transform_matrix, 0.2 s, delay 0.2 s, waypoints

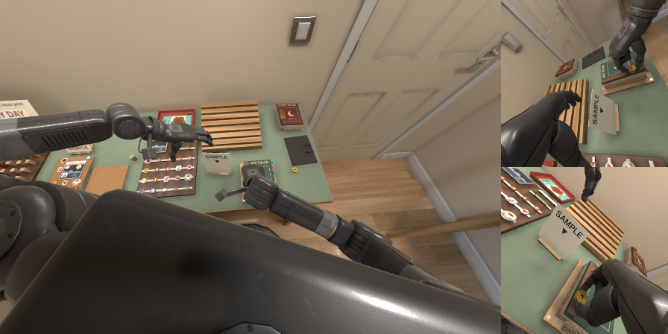R 281 99 77, 0 0 -100, 89 45 1, 10, tips 14 29 124, 15 63 126, 7 44 64, -10 42 56, -21 41 51. L 307 314 164, 0 -1 -100, -72 69 -1, 96, tips 15 23 116, 22 -117 117, 4 -117 119, -13 -118 115, -28 -113 96. Base. Head 17 62. Camera 51 23 668, 45 13 -88, 29 -96 0
right matrix: -0.452 0.892 0.004 0.281 0.892 0.452 0.005 0.099 0.002 0.006 -1.000 0.077; gripper: 0.010; thumb: 0.014 0.029 0.124; index: 0.015 0.063 0.126; middle: 0.007 0.044 0.064; ring: -0.010 0.042 0.056; little: -0.021 0.041 0.051
left matrix: -0.691 -0.723 0.001 0.307 -0.723 0.691 -0.009 0.314 0.006 -0.007 -1.000 0.164; gripper: 0.096; thumb: 0.015 0.023 0.116; index: 0.022 -0.117 0.117; middle: 0.004 -0.117 0.119; ring: -0.013 -0.118 0.115; little: -0.028 -0.113 0.096
base: 0.000 0.000 0.000
head: 0.295 1.080

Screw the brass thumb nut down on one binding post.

right matrix: -0.442 0.897 0.009 0.280 0.897 0.442 -0.004 0.098 -0.007 0.006 -1.000 0.078; gripper: 0.000; thumb: 0.016 0.031 0.123; index: 0.016 0.060 0.125; middle: 0.007 0.044 0.065; ring: -0.010 0.042 0.057; little: -0.021 0.040 0.052
left matrix: -0.691 -0.723 0.001 0.307 -0.723 0.691 -0.009 0.313 0.005 -0.007 -1.000 0.165; index: 0.021 -0.117 0.117; middle: 0.004 -0.118 0.118; ring: -0.013 -0.117 0.116; little: -0.028 -0.114 0.095
